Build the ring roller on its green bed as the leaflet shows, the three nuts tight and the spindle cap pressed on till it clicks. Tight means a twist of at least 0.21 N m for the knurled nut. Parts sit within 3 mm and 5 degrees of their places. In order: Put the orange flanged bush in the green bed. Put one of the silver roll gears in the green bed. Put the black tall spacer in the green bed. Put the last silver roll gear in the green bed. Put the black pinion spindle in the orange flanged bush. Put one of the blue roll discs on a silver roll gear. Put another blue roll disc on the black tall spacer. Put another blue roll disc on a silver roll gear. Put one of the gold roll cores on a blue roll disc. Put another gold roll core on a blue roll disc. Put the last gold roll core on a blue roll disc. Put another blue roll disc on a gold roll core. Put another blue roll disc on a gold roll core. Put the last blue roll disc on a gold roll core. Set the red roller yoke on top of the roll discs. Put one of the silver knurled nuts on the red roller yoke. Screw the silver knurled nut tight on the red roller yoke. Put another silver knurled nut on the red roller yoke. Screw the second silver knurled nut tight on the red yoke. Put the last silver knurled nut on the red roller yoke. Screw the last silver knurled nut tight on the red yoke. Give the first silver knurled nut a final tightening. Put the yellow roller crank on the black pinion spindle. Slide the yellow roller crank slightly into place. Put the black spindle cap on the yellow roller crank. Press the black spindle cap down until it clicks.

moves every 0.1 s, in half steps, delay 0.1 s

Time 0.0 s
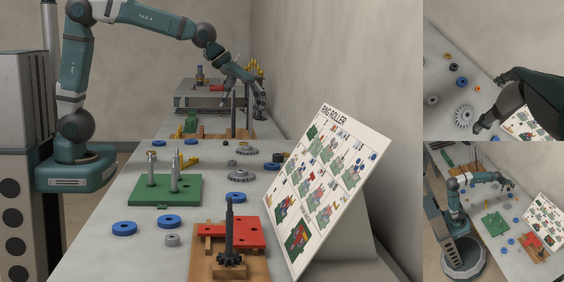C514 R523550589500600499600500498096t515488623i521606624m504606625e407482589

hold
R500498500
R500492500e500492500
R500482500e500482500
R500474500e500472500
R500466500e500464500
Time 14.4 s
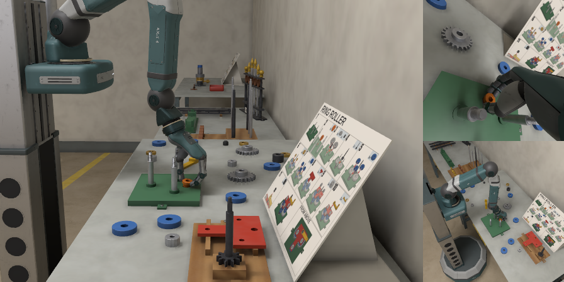C514 R485596552485599506590516459022t515527624i523563625m506565625e464451557

R495502503490500478500
R493504504490500478500
R492506502494502485500
R497508502
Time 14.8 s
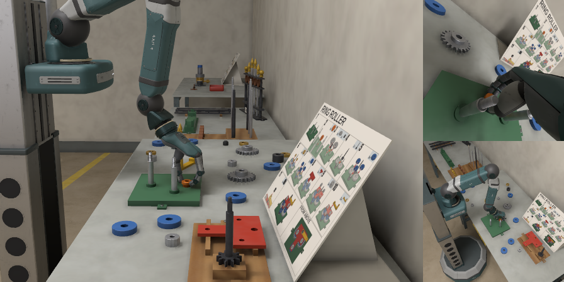C514 R484597552499600499591501458022t515527624i523563625m506565625e466456557

R498506501
hold
hold
hold
Rt500509498i500497499m500495498
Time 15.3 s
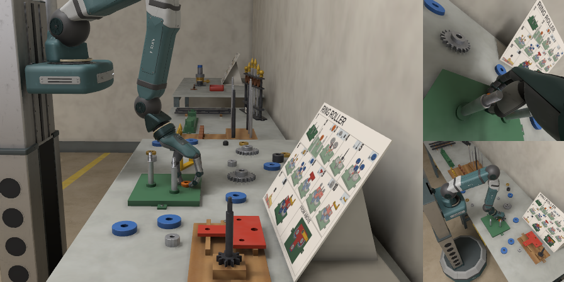C514 R483598552500600499591499457022t515527624i523563625m506565625e467458556

R500498500t500499500i500499500m500499500
Rt500498500i500502500m500502500
Rt500496500i500504500m500504500
Rt500491500i500512500m500512500
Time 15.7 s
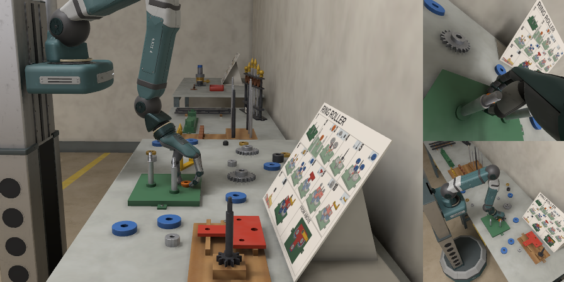C514 R483597552500600499591499457026t514524624i524565625m506566626e467458556

Rt501485500i500517501m500517500
Rt501489500m500513500
hold
Rm500501500
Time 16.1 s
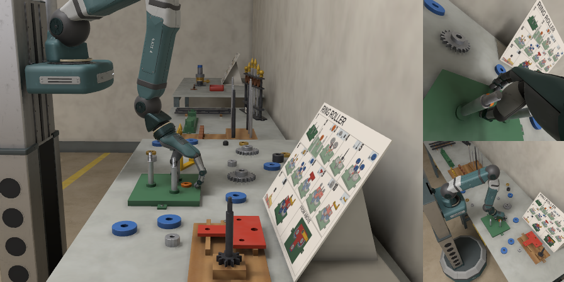C514 R483597552500600499591500457056t515511624i524582626m506583626e467458556

hold
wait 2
R500486500
R500462500
R500434500
